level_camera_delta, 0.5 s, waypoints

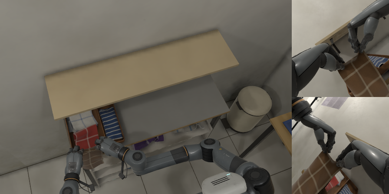R -191 1322 452, -58 74 33, -65 -67 36, 0, tips 15 39 125, 24 51 125, 6 52 126, -13 48 121. L -272 1329 429, -1 74 67, 4 67 -74, 0, tips 16 -39 125, 24 -53 126, 6 -55 127, -13 -48 121. Base. Camera 1501, 2 88 48, 100 -3 0

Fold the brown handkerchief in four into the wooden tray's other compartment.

R480530560500508500500t504525490i499486494m500493496r500500500 L480530560500504500500t503474491i499515494m500510495r499499500 B500500500
